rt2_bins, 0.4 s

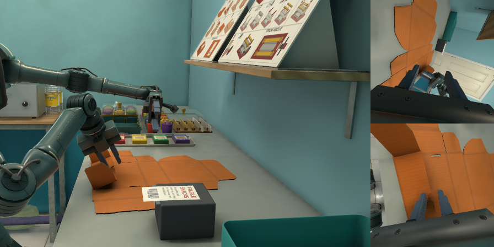R 450 -12 42, 37 36 -86, 91 5 42, 27. L 603 192 129, -4 -95 -32, 3 -32 95, 60. Base. Camera 460 -1040 361, 19 96 -19, 98 -19 4

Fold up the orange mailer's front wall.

0 114 127 142 129 131 128 171 130 132 129 125 134 134 116 128 128 128
